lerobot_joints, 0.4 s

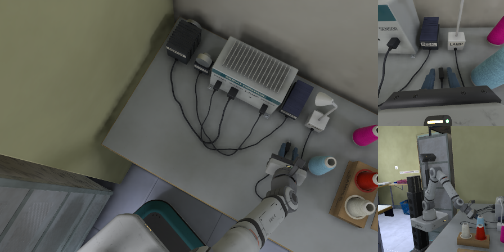R joints 10 25 113 -80 -27 -126, 690 -9 39, 72 33 -61, 44 -90 2, 30. Torso joints 290. Base. Camera 343 83 1120, 14 17 -98, 74 -67 0
{"j1.pos": 10.1, "j2.pos": 24.9, "j3.pos": 113.4, "j4.pos": -79.8, "j5.pos": -27.5, "j6.pos": -126.1, "grip.pos": 27, "t1.pos": 289.5, "forward.pos": 0.0, "left.pos": 0.0, "turn_left.pos": 0.0}

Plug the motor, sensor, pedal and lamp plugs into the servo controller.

{"j1.pos": 9.3, "j2.pos": 28.0, "j3.pos": 112.4, "j4.pos": -75.6, "j5.pos": -27.5, "j6.pos": -130.4, "grip.pos": 0, "t1.pos": 289.5, "forward.pos": 0.1, "left.pos": 0.0, "turn_left.pos": 0.0}
